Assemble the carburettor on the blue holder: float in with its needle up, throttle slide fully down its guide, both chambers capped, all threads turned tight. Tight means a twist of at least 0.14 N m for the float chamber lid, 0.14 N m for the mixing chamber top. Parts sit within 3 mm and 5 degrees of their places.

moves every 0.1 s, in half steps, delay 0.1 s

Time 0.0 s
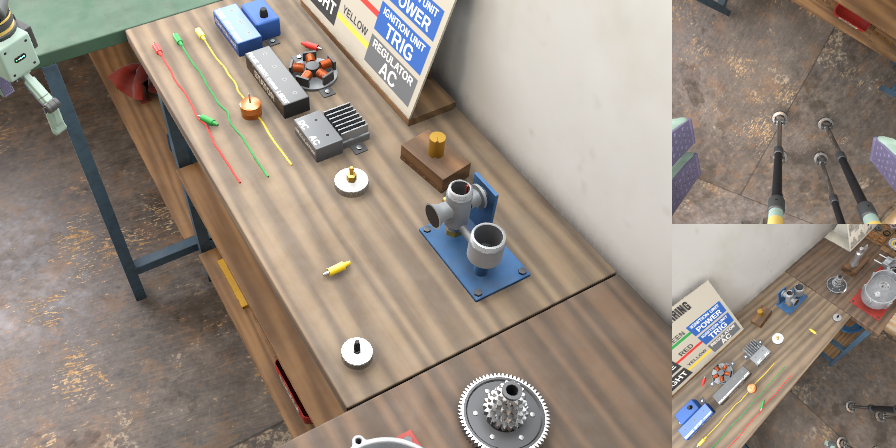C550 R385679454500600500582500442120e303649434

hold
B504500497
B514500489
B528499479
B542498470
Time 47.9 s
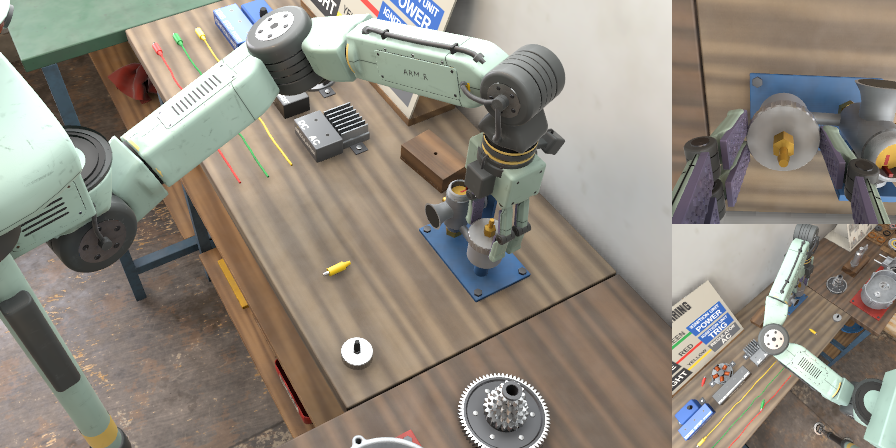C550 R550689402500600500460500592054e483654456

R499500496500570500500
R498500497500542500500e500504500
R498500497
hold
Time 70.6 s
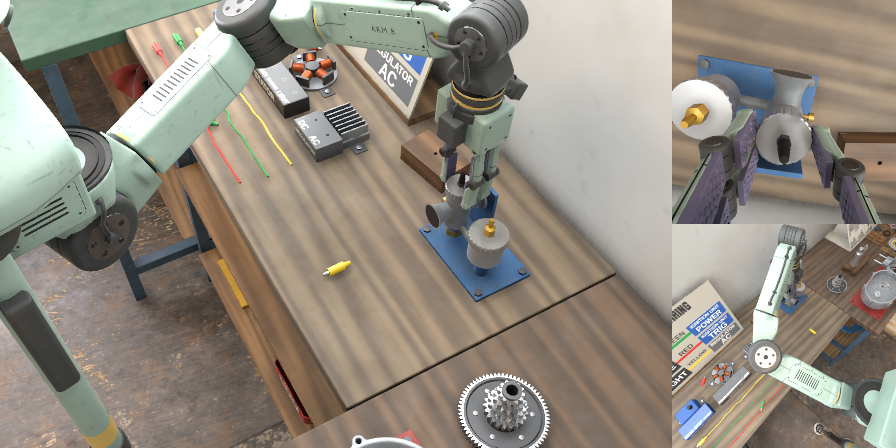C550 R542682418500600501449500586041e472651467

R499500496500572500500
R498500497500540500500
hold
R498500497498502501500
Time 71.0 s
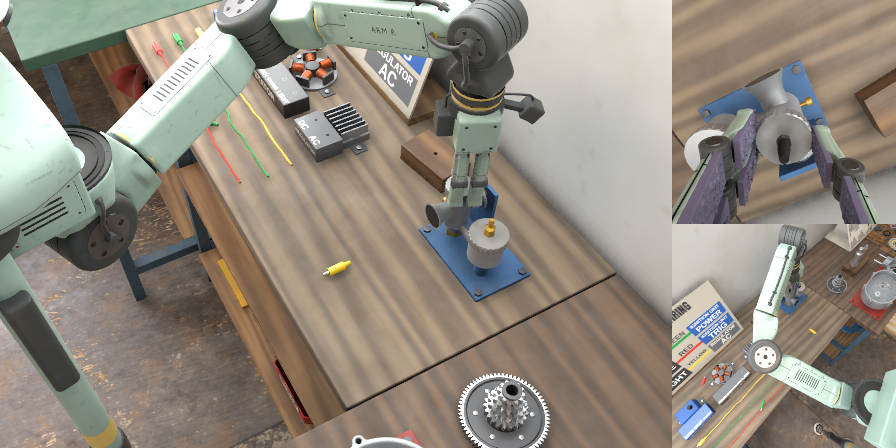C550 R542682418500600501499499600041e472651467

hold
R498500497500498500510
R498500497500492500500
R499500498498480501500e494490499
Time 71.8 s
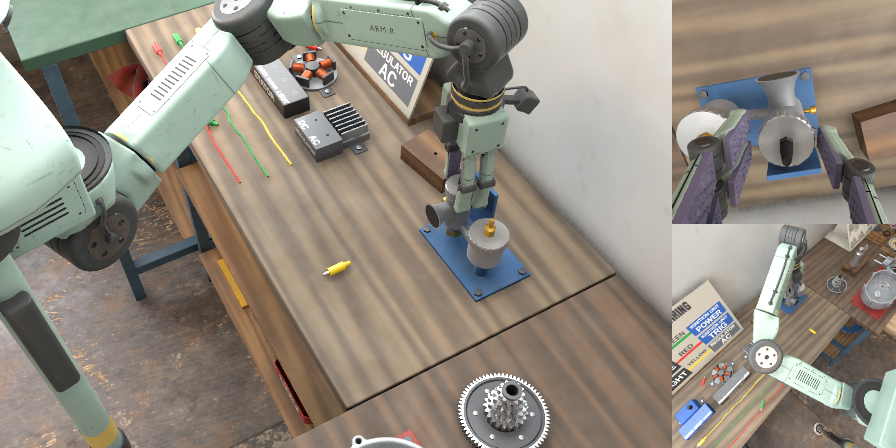C550 R542682418500600500463500593051e471649467

R500500500500386500500e485470496
R500500500500384500500
R500498500500384500500
R500500500500386500500e494490499
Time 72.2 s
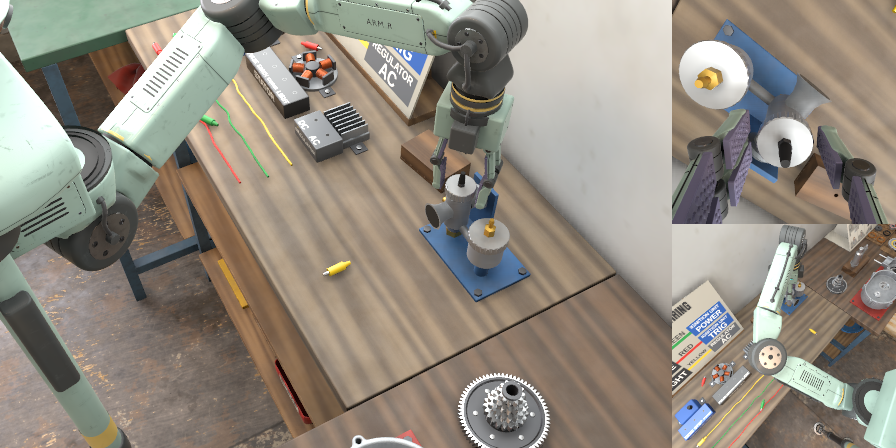C550 R542682418500600500405500532051e469643466

R500500500500384500500e498498501
R500500500500384500500e498502501
R500500500500384500500e500502500
R500500500500386500500e501504502
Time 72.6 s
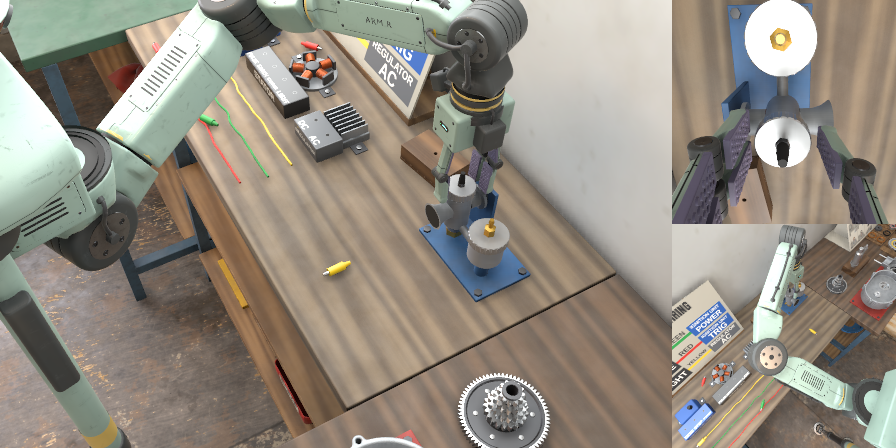C550 R542682418500600500415500447051e468642466

R500500500500386500500e501502502
R500500500500384500500e500502500
R500500500500384500500
R500500500500384500500e500500500
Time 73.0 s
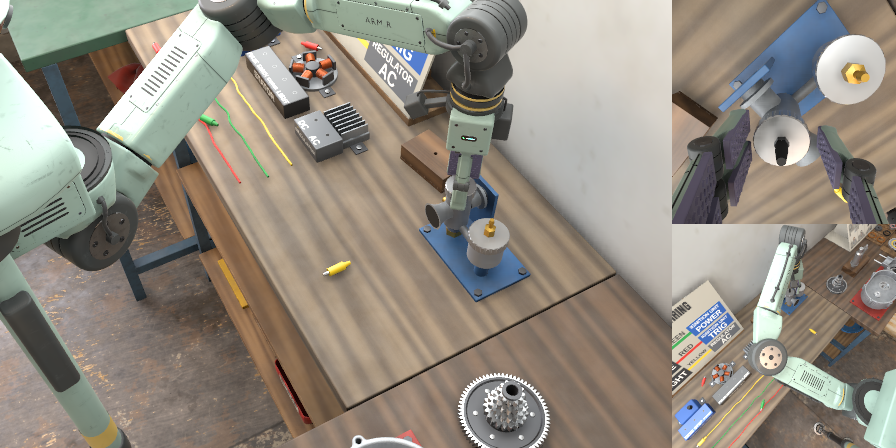C550 R541682418500600500487500401051e468642466

R500500500500386500500
R502500499500386500500e503504500
R500500500500386500500
R500500500500386500500e501504502
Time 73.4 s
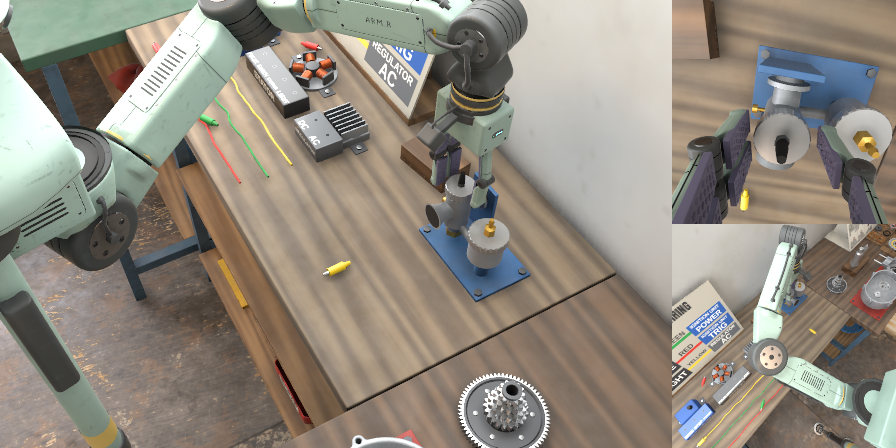C550 R542682418500600500568500427051e468642466

R500500500500384500500
R500500500500388500500e501502502
R500500500500402500500
R500500500500426500500
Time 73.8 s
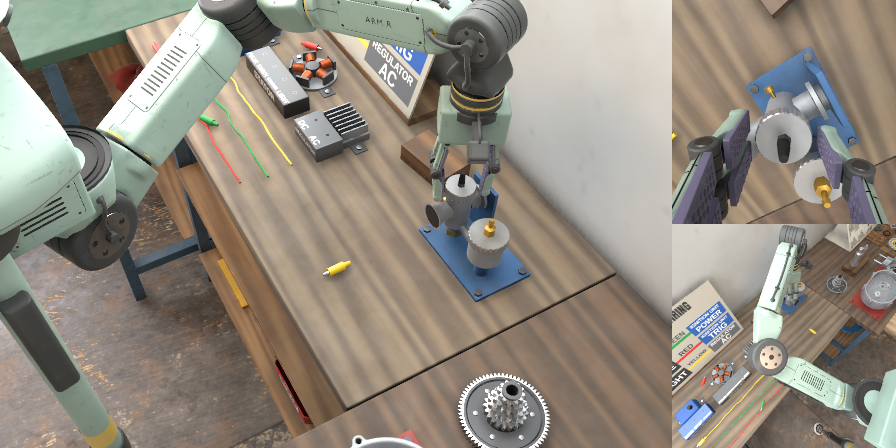C550 R542682418500600500600500502051e468642466

R500500500500458500500
hold
R500500500500498500500
hold
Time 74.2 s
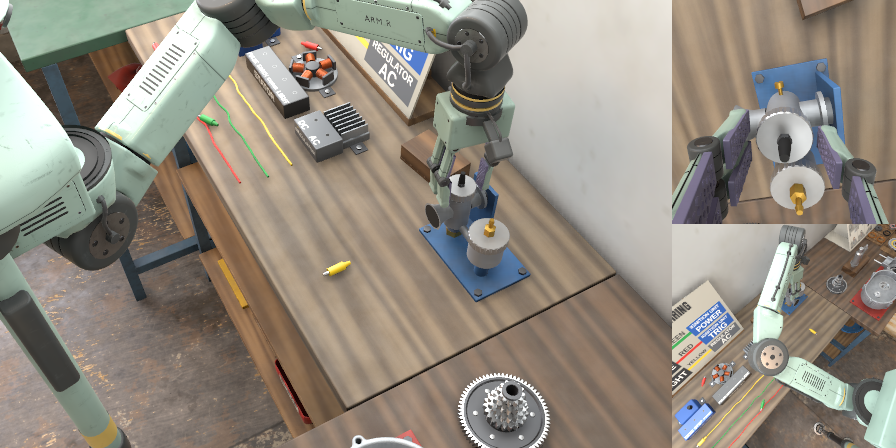C550 R542682418500600500596500529051e467641465

hold
R500500500500508500460
R500500500500520500460
R500500500500540500460
R500500500500562500460
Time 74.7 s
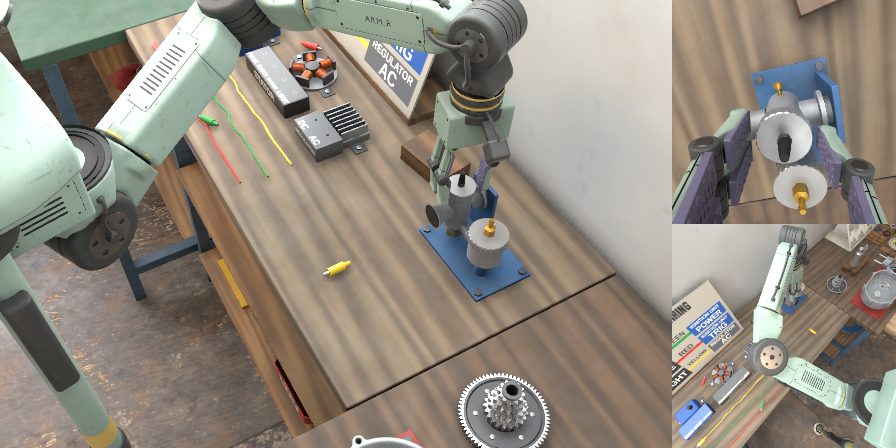C550 R542682418500600500598500522048e468641465

R500502500500586500460
R500502500500606500490e511526505
R500502500500614500490
R500502500500616500490
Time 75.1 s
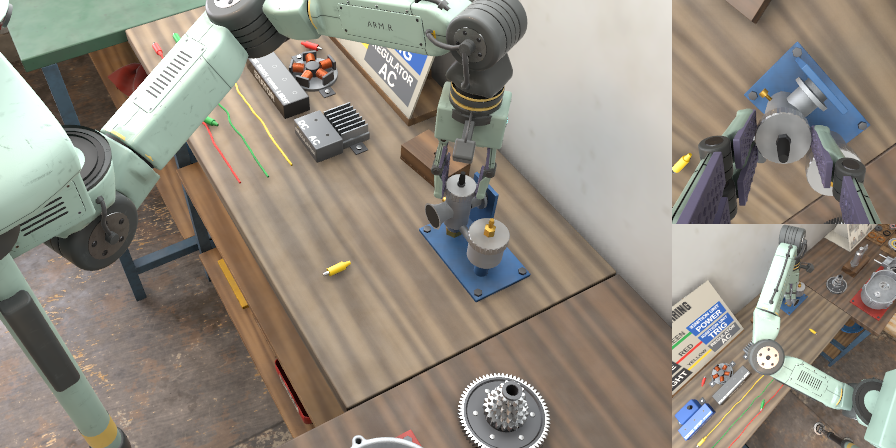C550 R541682418500600500592500461041e470646467

R502502499500616500500e513524501
R502502499500616500500e504504499
R502502499500614500500e500498500
R502502499500616500500e504506499
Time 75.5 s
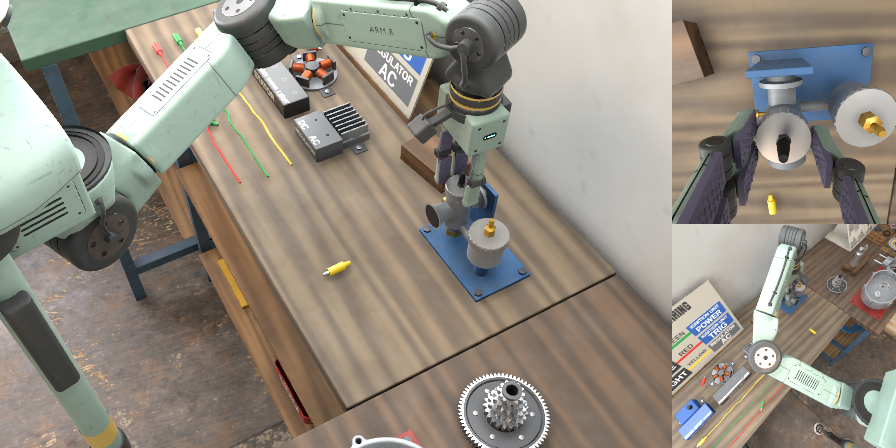C550 R541682418500600500529500404041e472651467

R503502498500618500500e499496498
R503502498500618500500e500498497
R502502496499616498500e500502500
R502502496499614498500e498498501
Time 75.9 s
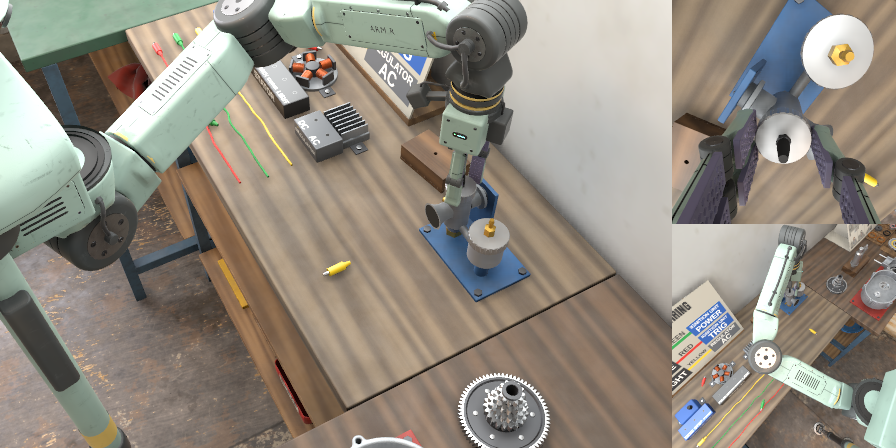C550 R541682418500600501444500417041e472651467

R502502496499616498500e503504500
R502502496500614500500e499496498
R501502494498616501500e500496497
R501502494498614501500
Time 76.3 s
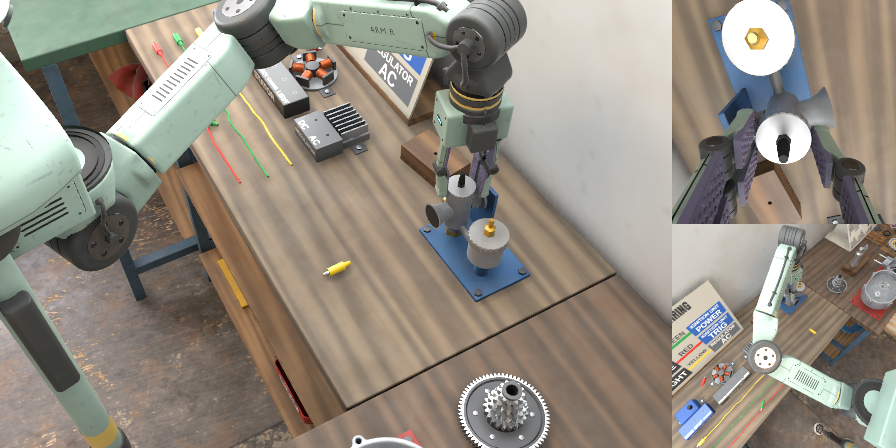C550 R541682419500600501400500490041e472651467

R501502494497618500500e501504502
R501500494497616500500e498496501
R499500496500614500500e500498500
R499500496500614500500e497496500
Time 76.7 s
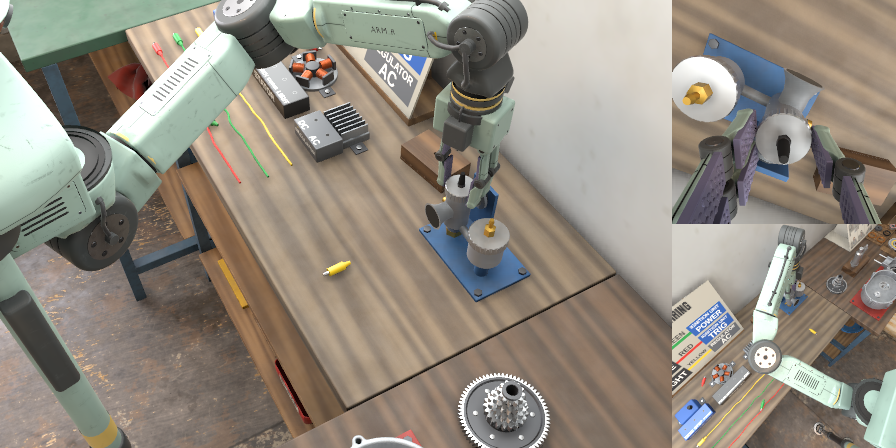C550 R542682418500600500428500569041e472651467

R499500496498596501500e500502500
R499500496498574501500
R499500496500544500500
R500500497499518498500
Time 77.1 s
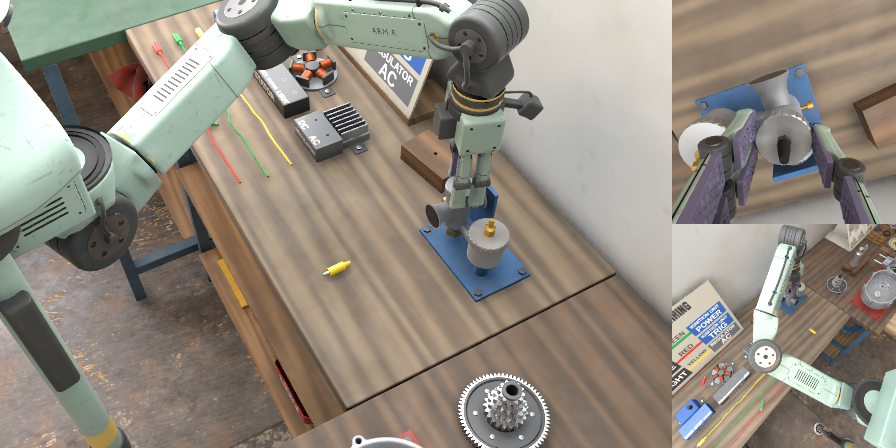C550 R542682418499600501491499600042e473652467

hold
hold
R499500496498516501500
R499500496498532501500e502504499
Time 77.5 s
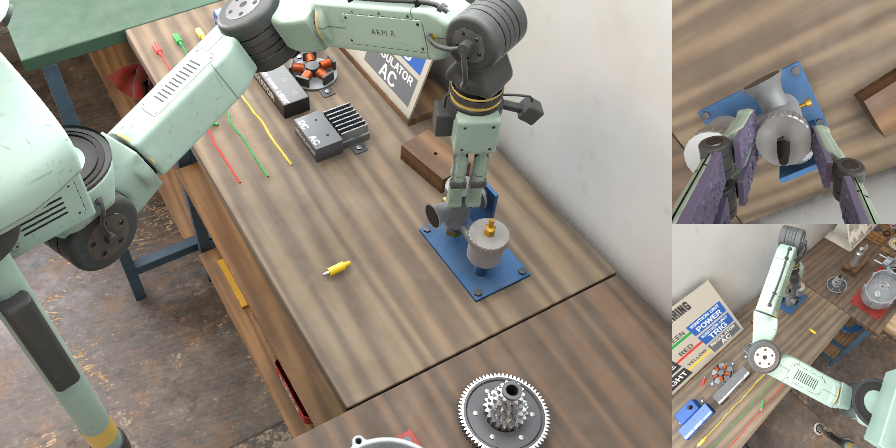C550 R541682418500600501499499600041e473653467

R502500496500538500500
R500500497499538498500
R499500496497538500500
R499500496498536501500e503506500
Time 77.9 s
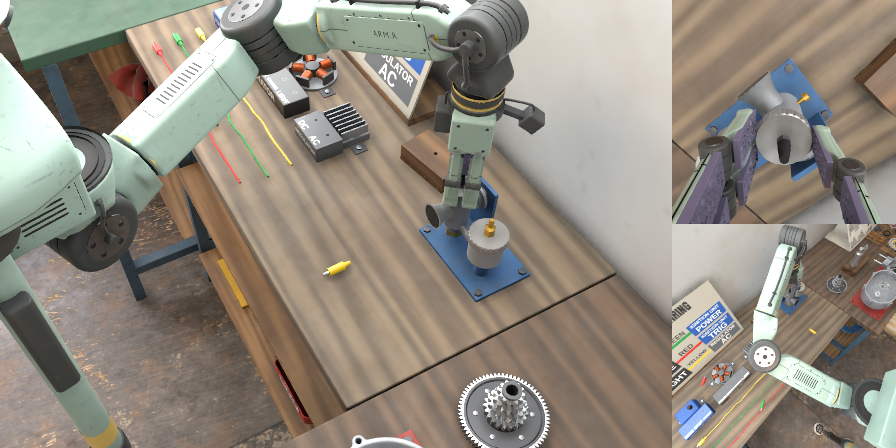C550 R542682418500600501523499597042e473654467

R500502497500522500500
R499502496500510500500
hold
hold
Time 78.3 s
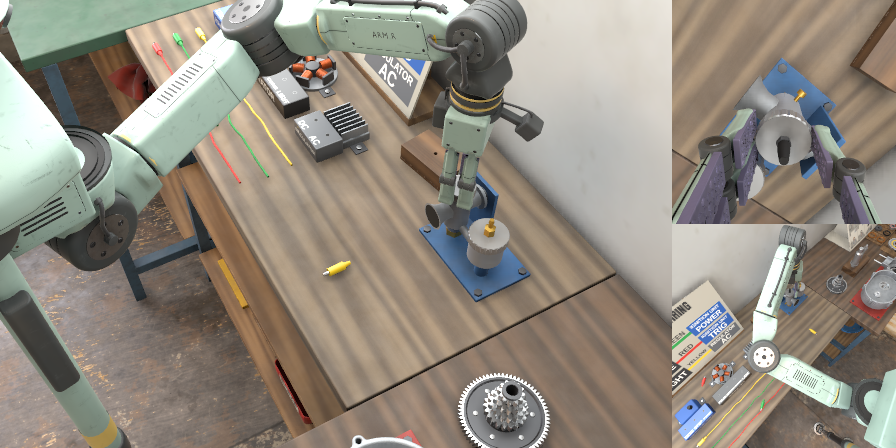C550 R542682418500600501539499592041e474655467

R500500497498494501510
R500500497497482500500
R499500496499460498500
R499500498500438500500e493484500
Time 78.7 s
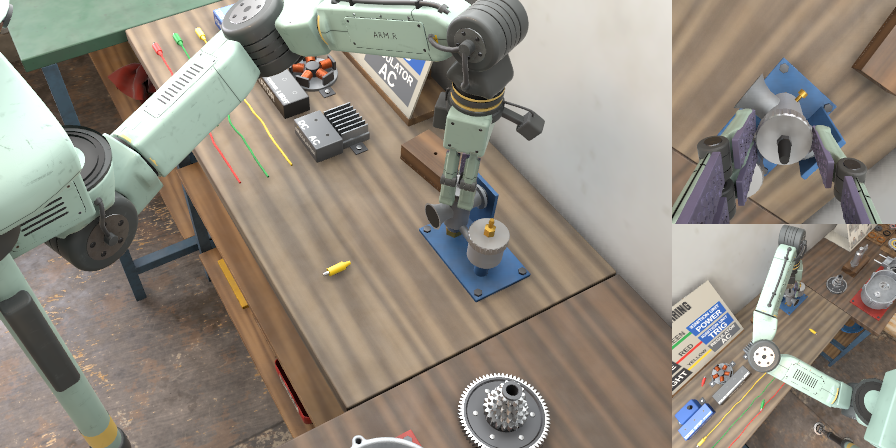C550 R542682418500600500534500594045e474655467

R500500500498420501500
R501500502500412500500e490480500
R501500502500418500500
R500500500500436500500e490484500
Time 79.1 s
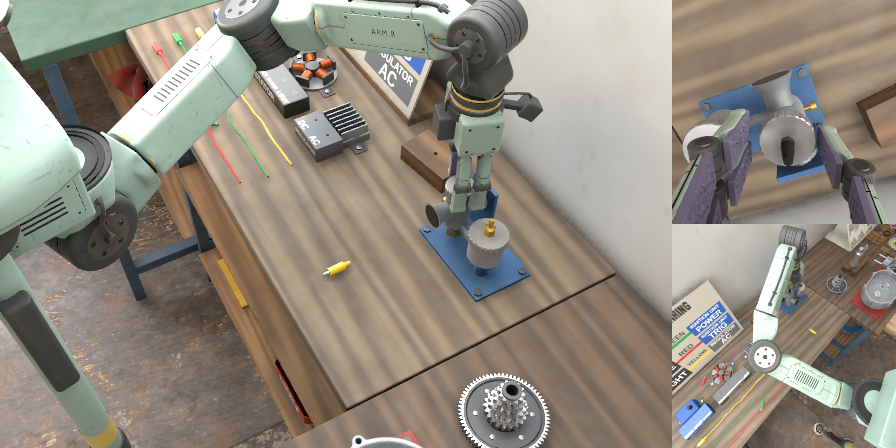C550 R542682418500600500478500598051e472651467

R498500501500466500500
R500500500
hold
R500500500500500500500
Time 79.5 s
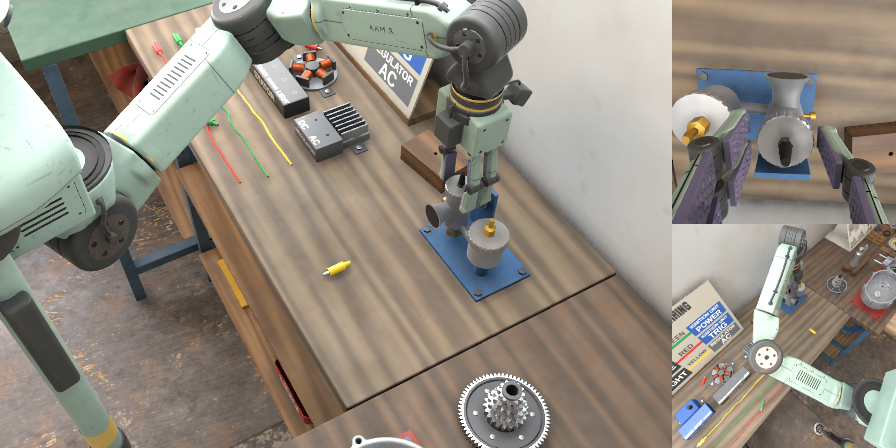C550 R542682418500600500450500587051e471649467

R500500500
R500500500500504500460
R500500500500520500460
R500500500500536500460
R500500500500544500500e503508500
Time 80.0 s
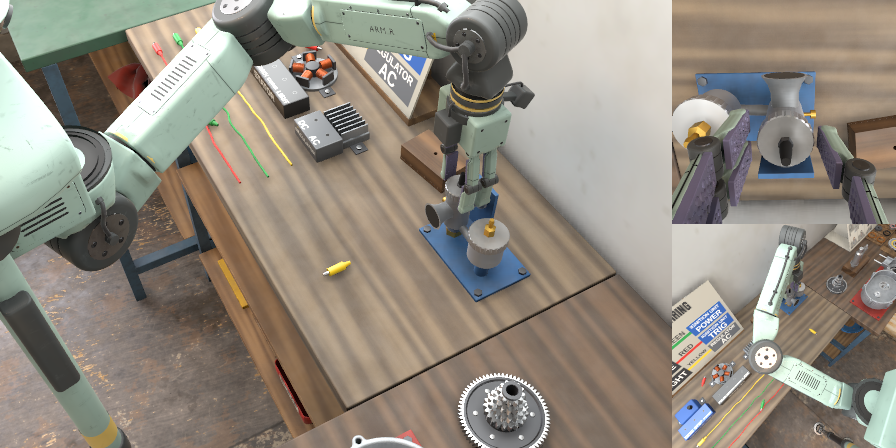C550 R542682418500600500459500591051e471650467

R500500500500546500500
R500500500500546500500
R500500500500542500460
R500500497500526500460
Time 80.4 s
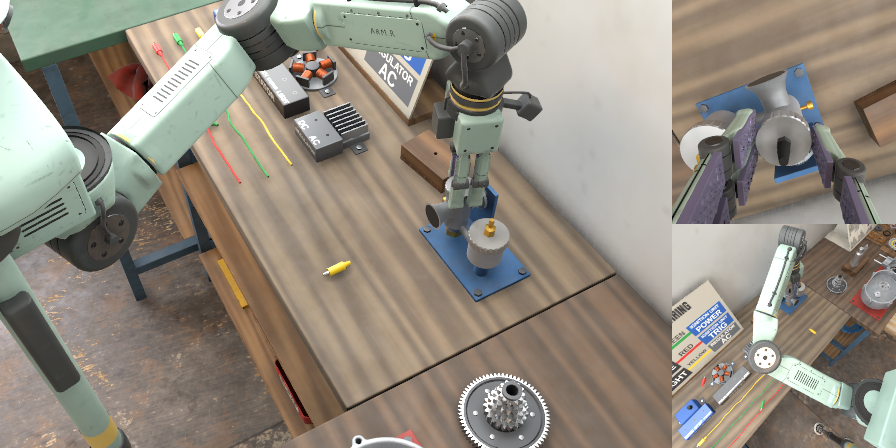C550 R541682418500600500493500600042e472652467

R500500497500508500490
R500500497500502500490
R500500497500500500490
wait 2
R500500497498522501500e500498500
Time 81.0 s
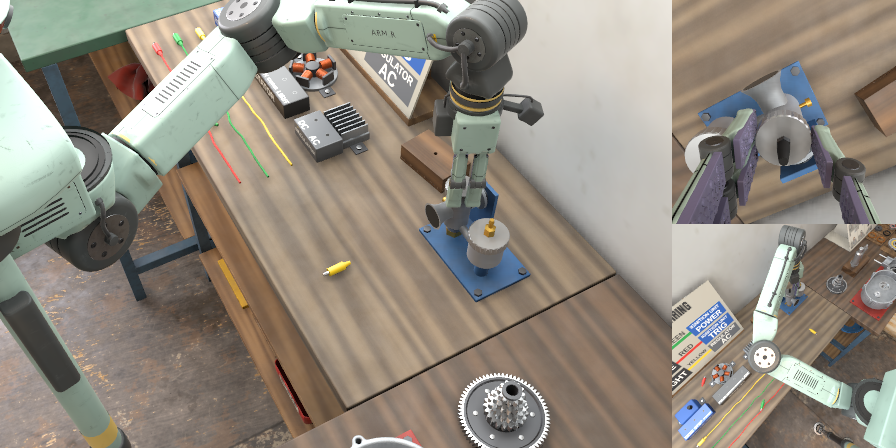C550 R541682418500600501500499600041e473653467

R500500497498546501500
R499500496500554500500
R499502496499550498500e498498501
R500500497499534498500
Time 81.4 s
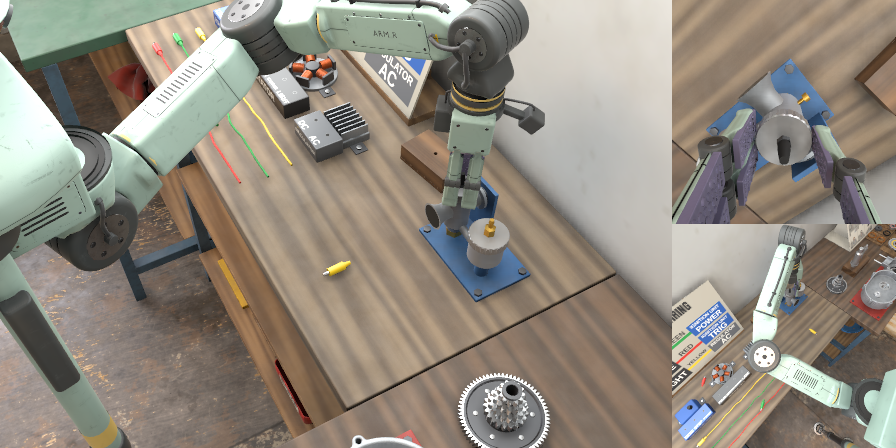C550 R542682418500600501526499597042e474654467

hold
hold
R499500496498494501510
R499500496498482501500
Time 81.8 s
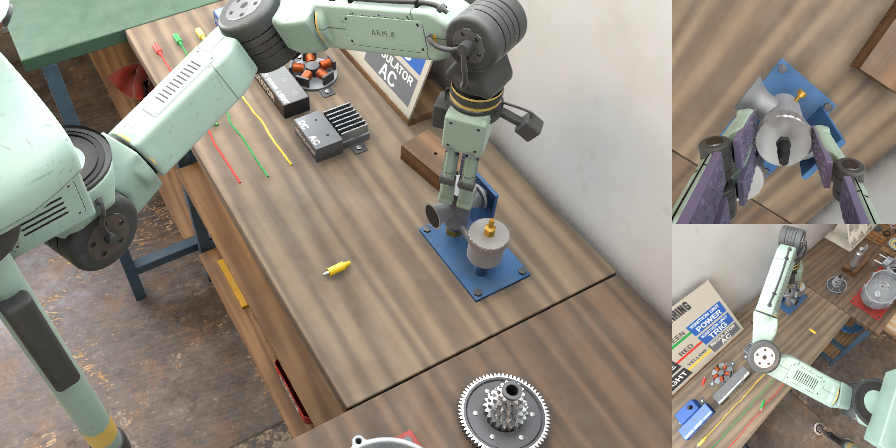C550 R542682418500600501539499592041e473653467

R500500497500460500500e494488499
R500500500500438500500
R500500500499420498500e488482501
R501500502499410498500
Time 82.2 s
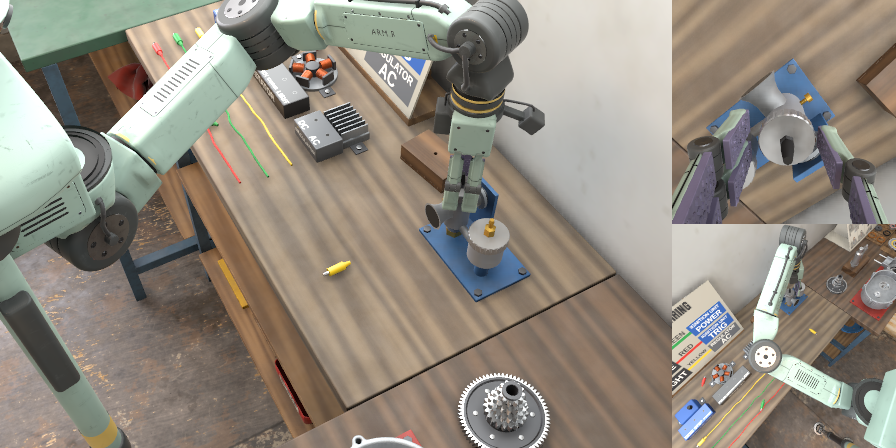C550 R541682418500600500512500599051e472651467

R498500501500418500500e489478498
R500500500500434500500
R500500500500464500500
hold
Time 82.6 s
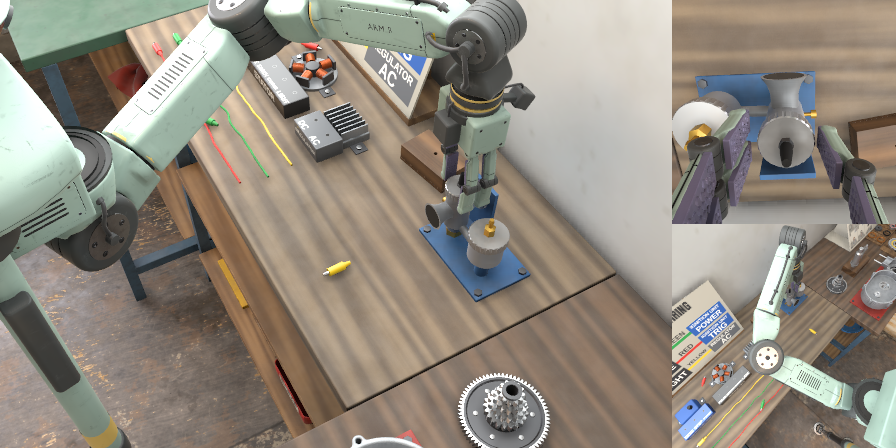C550 R541682418500600500454500589051e470647467

hold
R500500500500500500500
hold
R500500500500504500460
R500500500500520500460
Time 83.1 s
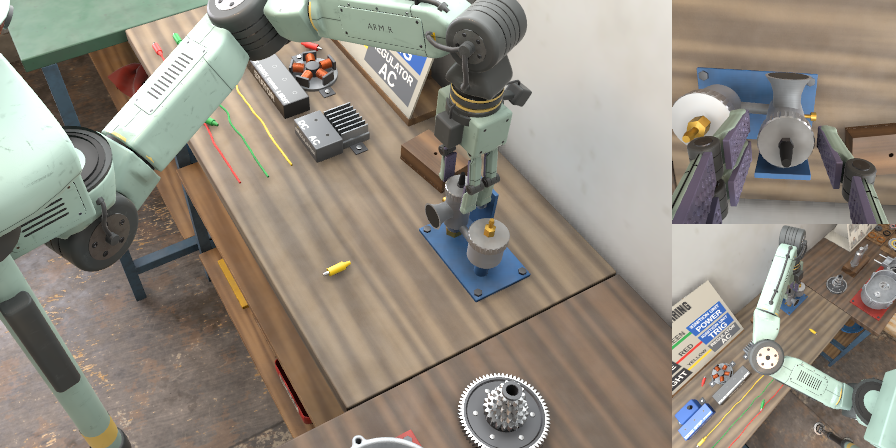C550 R542682418500600500450500587051e470647467

R500500500500536500460
R500500500500542500460e503504500
R500500497500544500460
R499500496500546500490
